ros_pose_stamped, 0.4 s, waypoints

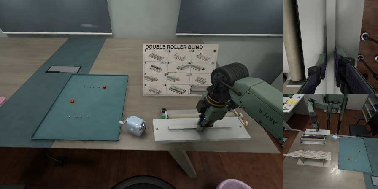R 549 -230 869, 0 1 -100, -100 -7 0, 14. Base. Head 2 45. Camera 237 3 1347, 71 2 -70, 3 -100 0
pose: {position: {x: 0.5489, y: -0.2300, z: 0.8690}, orientation: {x: -0.731, y: 0.682, z: 0.003, w: 0.001}}
gripper: {position: 0.0136}
base: {forward: 0.0000, left: 0.0000, turn_left: 0.000}
head: {pan: 0.031, tilt: 0.780}

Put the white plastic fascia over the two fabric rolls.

pose: {position: {x: 0.6153, y: -0.2730, z: 0.8590}, orientation: {x: -0.737, y: 0.676, z: 0.001, w: 0.001}}
gripper: {position: 0.0003}
base: {forward: 0.0002, left: -0.0001, turn_left: 0.000}
head: {pan: 0.033, tilt: 0.781}
